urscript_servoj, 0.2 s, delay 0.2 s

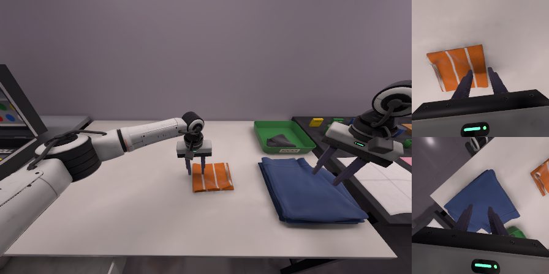R joints 123 72 -122 108 -81 87 -101, 411 -382 1001, 0 0 -100, 71 70 0, 46. L joints 77 12 -89 69 -101 85 -119, 527 43 864, 0 0 -100, -6 100 0, 46. Torso joints 397. Base. Head 0 40. Camera 155 0 1376, 77 0 -64, 0 -100 0
servoj([2.1462, 1.2564, -2.1255, 1.8933, -1.4118, 1.5156, -1.7614]) # right
rq_move(164) # right
servoj([1.3512, 0.2041, -1.5453, 1.2001, -1.7618, 1.4753, -2.0780]) # left
rq_move(163) # left
set_torso([0.397])
set_base([0.000, 0.000, 0.0000])
set_head([-0.0002, 0.6985])

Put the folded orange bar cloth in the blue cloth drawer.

servoj([1.3453, 0.2029, -1.5488, 1.1971, -1.7657, 1.4685, -2.0785]) # left
set_base([0.000, 0.000, -0.0001])
